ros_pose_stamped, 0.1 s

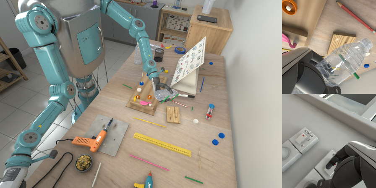R 359 -768 935, 35 -73 -59, 34 -49 80, 17, tips 15 24 124, 15 70 125, 6 43 74. L 665 -74 889, 90 -44 9, 12 42 90, 31, tips 15 -22 124, 21 -68 125, 4 -68 125. Base. Camera 666 -668 1471, -19 67 -72, 94 34 7
right_pose: {position: {x: 0.3593, y: -0.7676, z: 0.9349}, orientation: {x: 0.860, y: 0.240, z: 0.078, w: 0.443}}
right_gripper: {position: 0.0175}
right_thumb: {thumb_x: 0.0151, thumb_y: 0.0241, thumb_z: 0.1242}
right_index: {index_x: 0.0152, index_y: 0.0696, index_z: 0.1253}
right_middle: {middle_x: 0.0062, middle_y: 0.0435, middle_z: 0.0741}
left_pose: {position: {x: 0.6650, y: -0.0741, z: 0.8892}, orientation: {x: 0.481, y: 0.475, z: 0.244, w: 0.696}}
left_gripper: {position: 0.0310}
left_thumb: {thumb_x: 0.0150, thumb_y: -0.0223, thumb_z: 0.1238}
left_index: {index_x: 0.0207, index_y: -0.0681, index_z: 0.1249}
left_middle: {middle_x: 0.0041, middle_y: -0.0685, middle_z: 0.1248}
base: {forward: 0.0000, left: 0.0000, turn_left: 0.000}

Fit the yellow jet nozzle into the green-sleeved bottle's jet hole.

right_pose: {position: {x: 0.3752, y: -0.7557, z: 0.9508}, orientation: {x: 0.840, y: 0.257, z: 0.078, w: 0.472}}
right_gripper: {position: 0.0178}
right_thumb: {thumb_x: 0.0152, thumb_y: 0.0241, thumb_z: 0.1242}
right_index: {index_x: 0.0149, index_y: 0.0702, index_z: 0.1252}
right_middle: {middle_x: 0.0061, middle_y: 0.0432, middle_z: 0.0747}
left_pose: {position: {x: 0.6651, y: -0.0741, z: 0.8893}, orientation: {x: 0.481, y: 0.475, z: 0.244, w: 0.696}}
left_gripper: {position: 0.0159}
left_thumb: {thumb_x: 0.0157, thumb_y: -0.0332, thumb_z: 0.1218}
left_index: {index_x: 0.0209, index_y: -0.0590, index_z: 0.1229}
left_middle: {middle_x: 0.0043, middle_y: -0.0650, middle_z: 0.1236}
